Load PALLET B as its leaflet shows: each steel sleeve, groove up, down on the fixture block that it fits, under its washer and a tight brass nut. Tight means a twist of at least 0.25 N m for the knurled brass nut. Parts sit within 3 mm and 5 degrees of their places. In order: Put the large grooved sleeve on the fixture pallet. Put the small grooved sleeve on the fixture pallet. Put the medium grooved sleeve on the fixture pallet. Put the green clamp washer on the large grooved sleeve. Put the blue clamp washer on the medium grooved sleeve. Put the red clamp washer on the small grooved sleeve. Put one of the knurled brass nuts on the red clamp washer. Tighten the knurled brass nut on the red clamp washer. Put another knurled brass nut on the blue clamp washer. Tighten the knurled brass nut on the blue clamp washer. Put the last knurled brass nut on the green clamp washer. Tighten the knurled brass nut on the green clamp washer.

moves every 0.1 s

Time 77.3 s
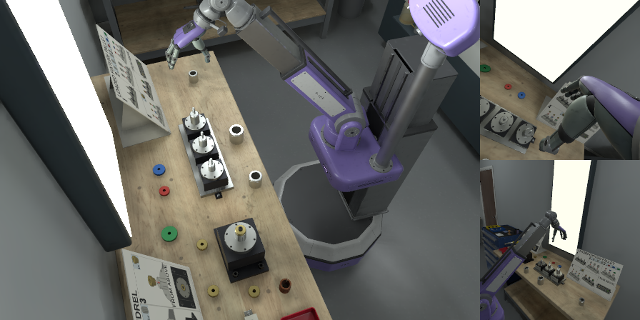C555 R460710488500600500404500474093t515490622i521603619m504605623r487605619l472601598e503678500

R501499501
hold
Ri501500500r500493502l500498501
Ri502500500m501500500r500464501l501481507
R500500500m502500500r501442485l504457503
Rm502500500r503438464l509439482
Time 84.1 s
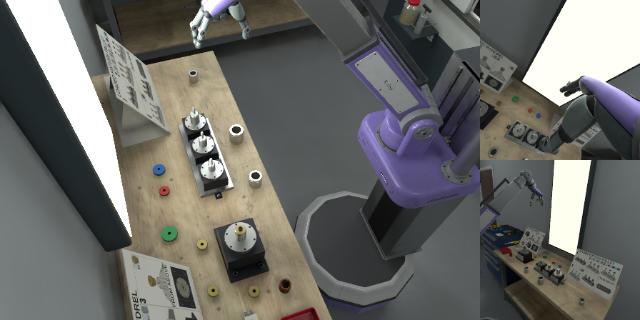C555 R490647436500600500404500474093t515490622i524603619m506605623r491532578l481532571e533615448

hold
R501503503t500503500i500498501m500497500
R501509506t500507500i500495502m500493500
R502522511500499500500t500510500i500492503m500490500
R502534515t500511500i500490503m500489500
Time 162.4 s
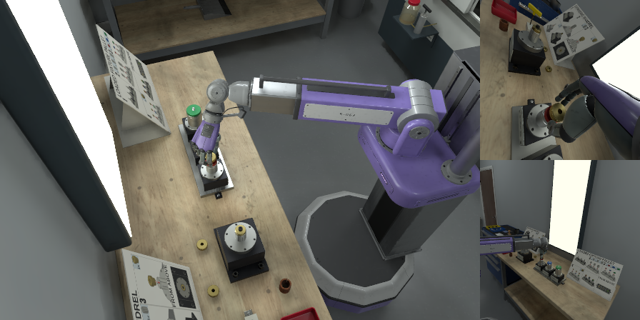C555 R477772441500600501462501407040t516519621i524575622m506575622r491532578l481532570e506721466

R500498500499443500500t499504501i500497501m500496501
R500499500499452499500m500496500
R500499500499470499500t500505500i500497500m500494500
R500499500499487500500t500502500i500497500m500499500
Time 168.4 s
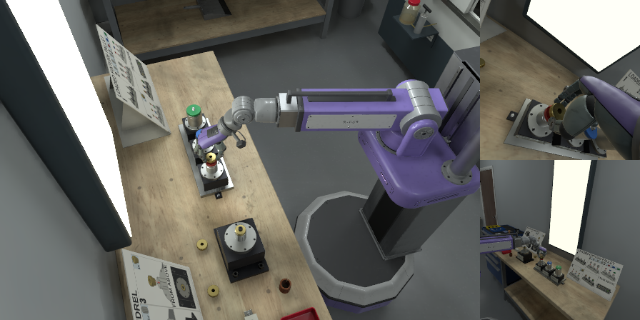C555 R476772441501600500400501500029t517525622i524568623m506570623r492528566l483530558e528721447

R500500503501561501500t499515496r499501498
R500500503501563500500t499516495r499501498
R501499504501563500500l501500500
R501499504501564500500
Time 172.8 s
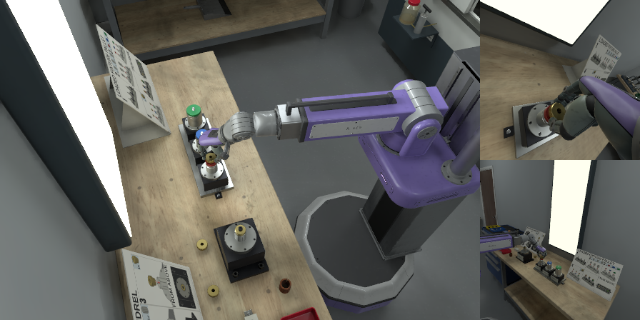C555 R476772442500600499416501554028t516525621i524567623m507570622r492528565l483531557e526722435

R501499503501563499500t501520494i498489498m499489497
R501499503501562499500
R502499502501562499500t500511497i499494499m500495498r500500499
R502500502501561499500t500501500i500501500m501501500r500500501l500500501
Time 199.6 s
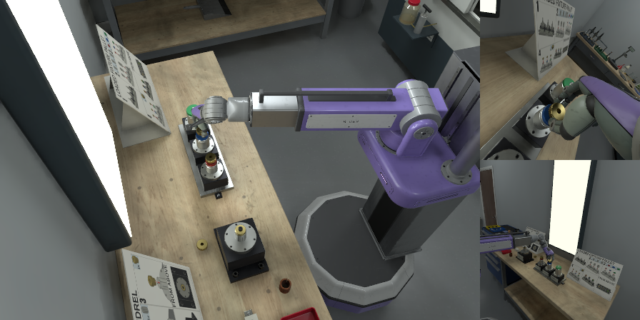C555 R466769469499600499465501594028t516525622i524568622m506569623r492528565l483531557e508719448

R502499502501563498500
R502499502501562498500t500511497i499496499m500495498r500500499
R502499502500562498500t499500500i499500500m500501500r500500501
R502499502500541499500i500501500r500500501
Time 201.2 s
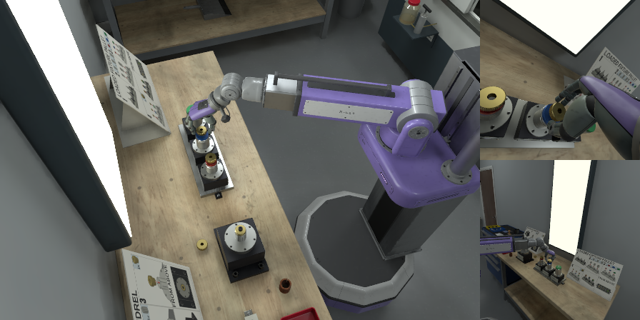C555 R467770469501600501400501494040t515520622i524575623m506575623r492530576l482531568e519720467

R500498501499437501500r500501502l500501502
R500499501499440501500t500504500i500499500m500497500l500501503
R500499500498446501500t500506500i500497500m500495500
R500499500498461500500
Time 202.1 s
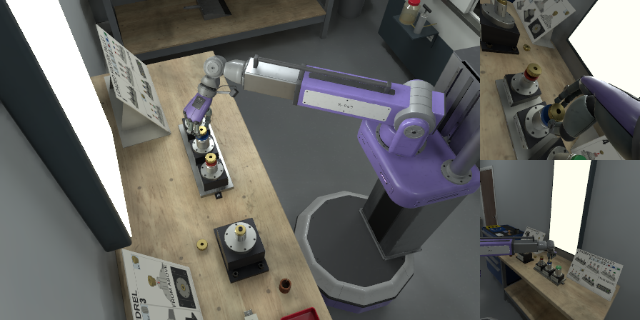C555 R467769469500600500439500420033t515521622i524570623m506570623r491531578l482532570e505719486

R501500500500522500500t501513497i500497500m500494498r500499498l501500499
R500500501500544500500t502521494i499493498m499489496r500499496l501499496
R501499500500558500500t502520494i499492498l502499496
R500498500500561501500t503521494i499492498m499489496r500499496l502499496
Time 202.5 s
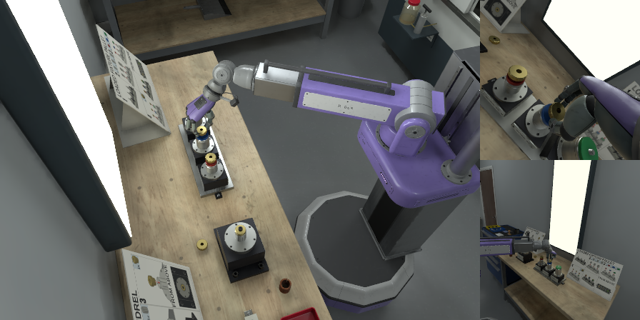C555 R467770469501600500410501457029t515524621i524569622m506568622r492531576l483531567e514720479

R500498500501562501500t503523493i499490498m499488496r500499496l502499496
R500498500501562501500t504526491i499488498m500486495r500499496l501499496
R500498501501563501500t504528489i498487497m500485494r500499496l501499496
R500498501501563501500t504531487i498484496m500482493r500499496l500500497
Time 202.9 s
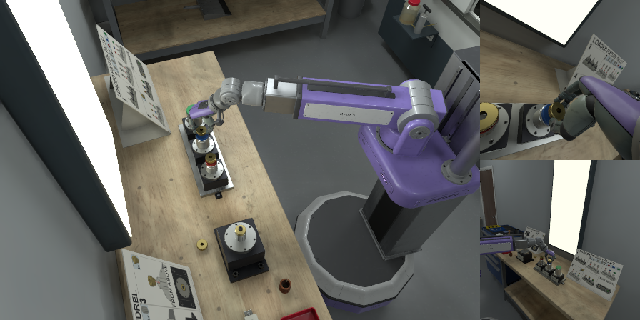C555 R467770469501600499407501537028t515525621i524569623m507568622r492529572l484530562e518720461

R500498501501563500500t504528489i498485496m499483494r500499496l500500497
R500498501501563500500t504526491i498487497m499485495r500499496
R500498501501562500500t503523492i498489498m499487496r500499496l500500498
R501499501501562500500t502517495i499493499m499491497
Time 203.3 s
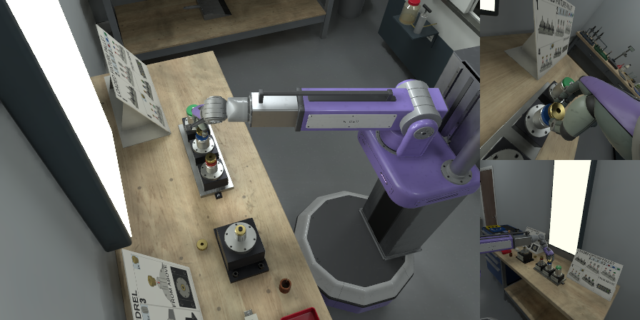C555 R467770469500600498466501594028t515525622i523569623m507568623r492528568l483530559e505720447

R501499501501562499500t501506499i500498500m500497499r500501500l500500501
R501499501501554498500t500501500i500499500m500500499r500501502
R500499501501517498500t500500499i500500499
R500499502500474499500m500500499r500500501
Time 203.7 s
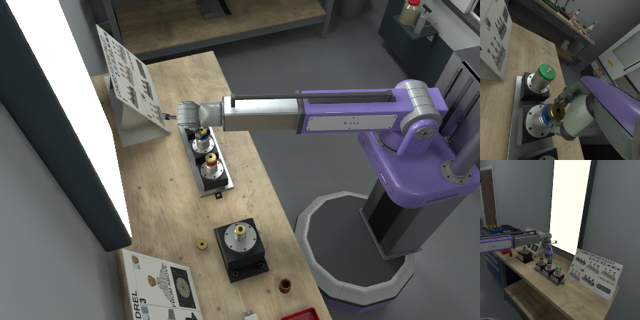C555 R466770469500600500527500596032t514523622i524570623m506569623r492529569l483530559e488720443

R501498501500446500500t501500500i500501500m500501500
R501498501500439500500t500499500i500503500m500503500
R501499500501437501500t499496500i500504500m500505500
R501499500500438501500m500503500
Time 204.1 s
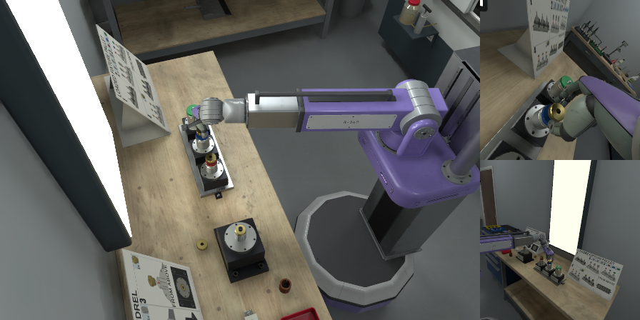C555 R466770469501600500454501589036t515521622i524572622m506572622r492529569l483530559e507720448

R501499499500437501500i500501500m500502500r500500501l500500501
R500498500500437501500t501500500i500501500m500501500r500501503l500500502
R500499500499438501500l499501508
R500499501499437501500t501501500r499502506
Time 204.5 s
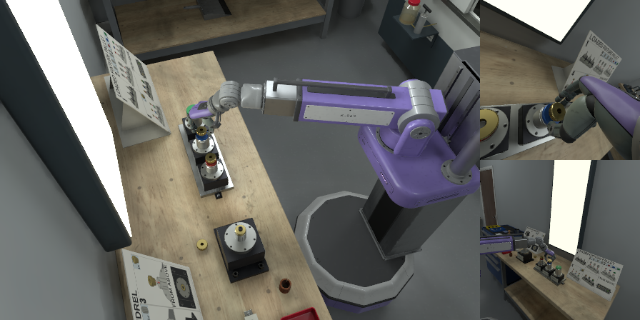C555 R467770469502600501403502525040t515519622i524574622m506574622r492529572l483530562e519720463

R500498501499438501500t500501500i500501500l499501506
R501498501499438501500t500502501i500501501m500499501r499501505l500502505
R501498500498437501500t500505501i500498501m500496501
R501499500498442501500t500505500m500496500l500501503
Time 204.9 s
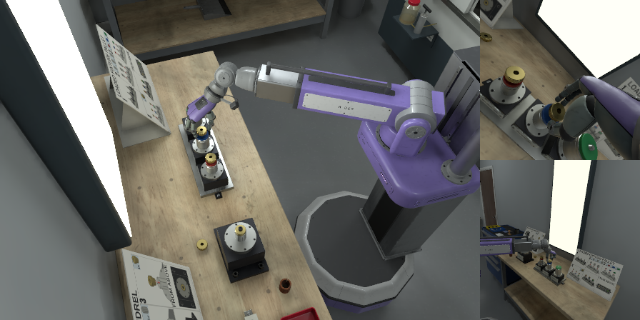C555 R467770469501600502416501445038t515521622i524574623m506573623r491531578l482532569e512719480

R500499500498461500500t500506500i500494500m500495500
Rt500504499i500497500m500498499r500500499l500500501
Rt501515496i499493499m500493498r500499497l501500498
R500499500499499500500t502525491i499489497m499489495r501499496l502499496
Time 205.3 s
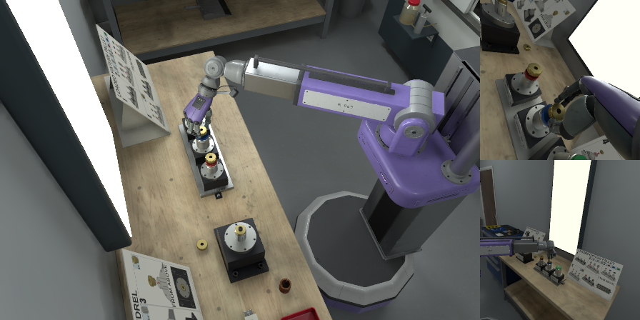C555 R467770469500600500439500420031t516524622i523570623m506570623r491531578l482532570e505720486

Rt502526490i499488497m499488495r501499496
Rt502525491i499488497m499487496r500499496l502499496
Rt501525491r500499496l501499496
R500498500500513500500t501526491r500499496l501499496
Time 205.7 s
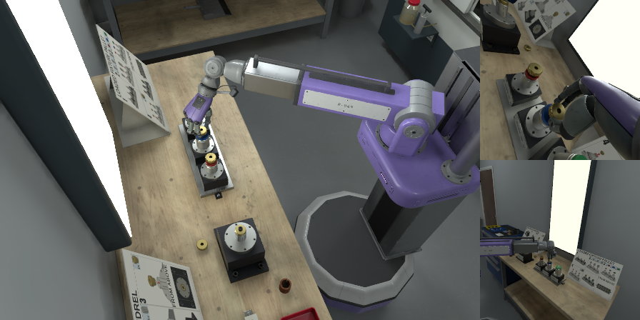C555 R467770469500600500440500420028t516525622i524568623m505568622r492530574l484531564e505720487

R500499500500534500500t501524492i498489498m500489496r500499496l501499496
R500499500500552500500t501522493i498491498m500490497r500499496l501500497
R500499500500560500500t501517495i499493499m501492498r500499496l501500497
R500499501500563500500m501493498r500499496
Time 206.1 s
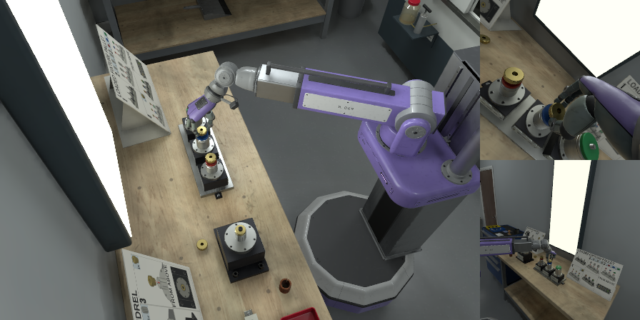C555 R467770469501600500406501466028t515525622i524568623m506569623r492528570l484530560e516720477

R500499501501563501500t501514496i499494499m500493498r500499496l500501498
R500499501501562501500t501512497i499494499m500494498r500500496
R500499501501562501500t501511497i499495499
R500499502501563500500t501510497l500501499
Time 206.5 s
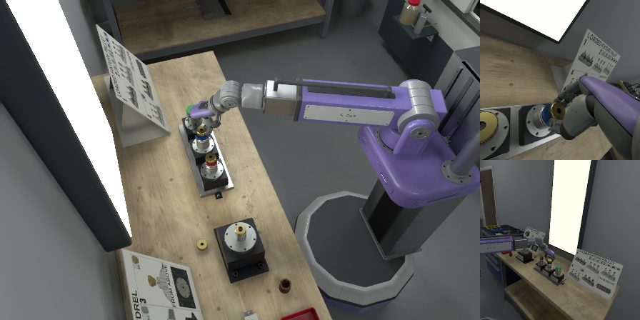C555 R467770469500600498412501547029t515525622i524569623m506569623r492528566l484531557e518720459

R500499502501563500500r500501498
R501499502501563499500t501512497r500501498
R501499502501563499500t501516496i498494499m499493498r500501498l500500501
R502499502501563499500t501508498i499497499m500496499r500500499l500500501
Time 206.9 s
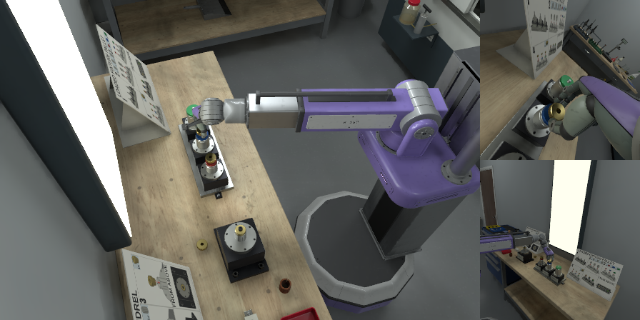C555 R467770469499600499475501597029t515524622i524568623m506569623r492529565l483531556e503720446

R502499502501563499500t499500500i501500500m500501500r500499501l500500501
R502499502501537498500t500499500i501501500l501500500
R501499501500494498500i500501500m500501500
R501499501500457499500t501500500i499501500m500501500
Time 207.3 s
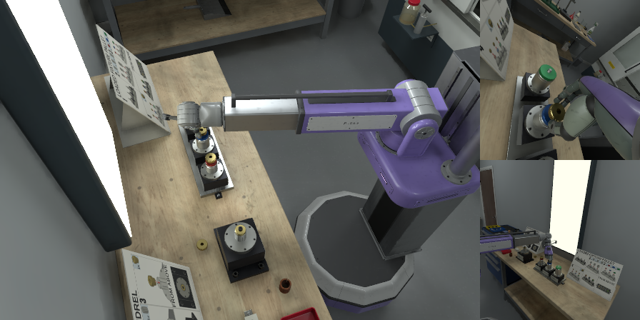C555 R466770470500600500521500598033t515522622i525569623m507570623r492528566l484531556e490720443

R501499500500441500500t501499500i500502500m500502500
R500499500501438500500t500497500i500504500m500504500
R500498500500437500500t500496499
R501498500500437501500t500498500i500503500m500503500r500501502l499500502
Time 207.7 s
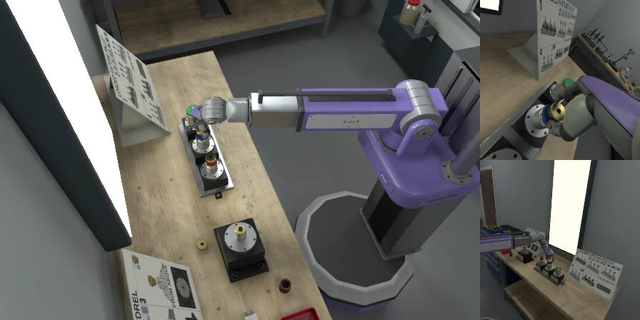C555 R466770469502600500445501583038t515519622i524573623m506573623r492528566l484531556e509720449

R501498500500437501500t499500500r499502505l499500505
R501499500500437502500t500501500r499501506l499500510
R500499501499438502500i499501500r499502508l499500508
R501499501499438501500t500501500r500501503l499500504
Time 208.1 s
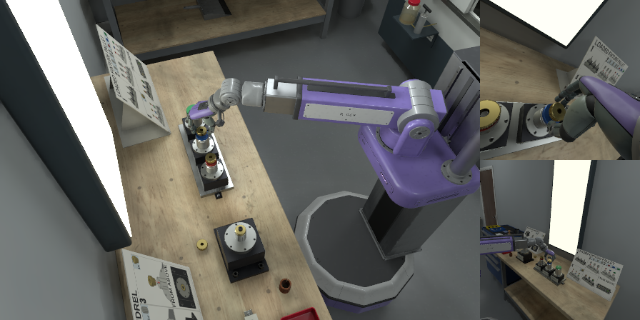C555 R467770469501600501401501514040t515519622i524574623m507575623r492529573l483531564e519720465

R500499501499438501500r500501503l500501502
R500499500499438501500t500503500i500497500m500496500r500501503l500501506
R500499500498438500500t500505500i500496500m500495500
R501498500498450500500m500495500l500501504
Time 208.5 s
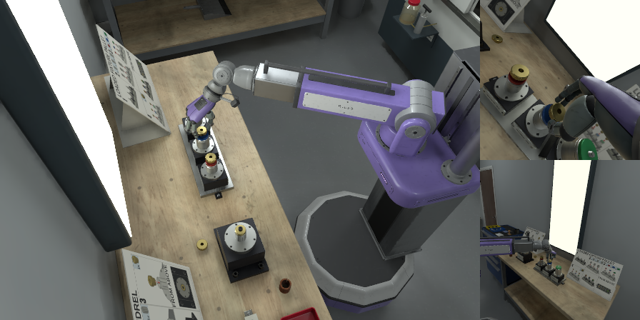C555 R467770469500600501422501437035t515522622i524572623m507572623r491531578l482532569e510720482

R500498501498472500500t500501500i500496500m500496500
Rt500505499i500499500m500498499
Rt501519495i499493499m499491497r500499497l501500498
Rt502522493i499491498m499490496r500499496l501499496
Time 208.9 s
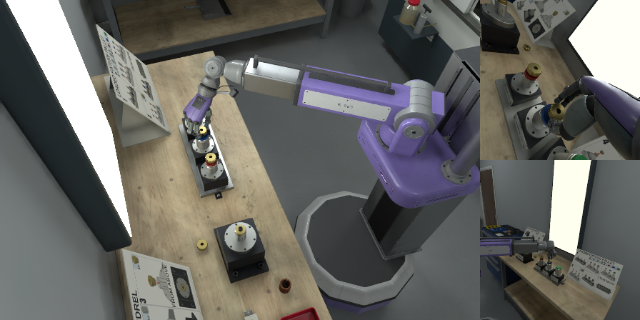C555 R467770469500600500439500420030t516524622i523569623m506569623r491531578l482532570e505720487

R501499500500503500500t502523492i499490498m499489496r500499496l502499496
R500499499500522500500t502524492i499490498m500488496r500499496l502499496
R500499500500544500500t501520493i499492498m500490496r500499496l502500496
R500499500500558500500r500499496l501499496
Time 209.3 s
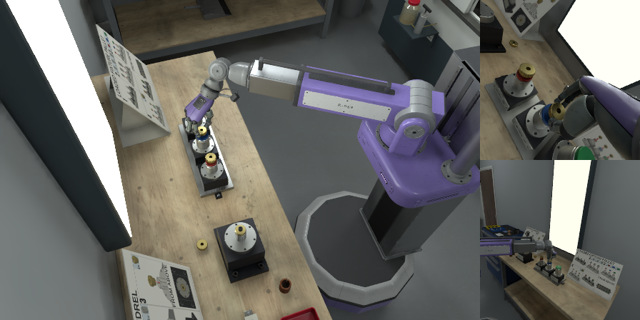C555 R467770469501600500420501439028t515525622i524568623m506568622r492530573l484531564e511720483

R500499500500562500500t502521492i499492498r500499496l501499496
R500499500501562501500t502522492i498490498m500489496r500499496l500499496
R500499501501562501500t503523492m500488496r500499496
R500499501501562501500t503524491i498489497r500499496
